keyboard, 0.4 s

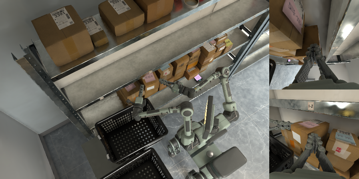R 147 1409 803, -84 14 52, 54 12 83, 0. L 1 1412 753, 17 10 98, -3 -99 11, 0. Camera 2669, -3 89 46, 100 4 0

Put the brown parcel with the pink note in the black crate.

R> d11 w3 L> a6 f12 s19 i2 e1 j1 z43
